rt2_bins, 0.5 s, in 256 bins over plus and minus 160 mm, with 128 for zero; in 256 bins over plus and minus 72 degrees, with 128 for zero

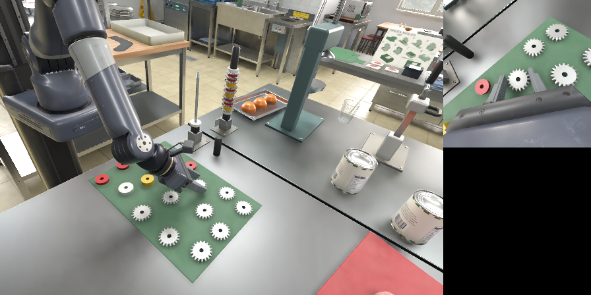R 621 -9 18, 44 56 -70, 79 -61 0, 47. Base. Camera 859 -420 512, -32 73 -61, 87 48 11

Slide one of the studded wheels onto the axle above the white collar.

0 124 133 158 128 128 128 156 128 128 128
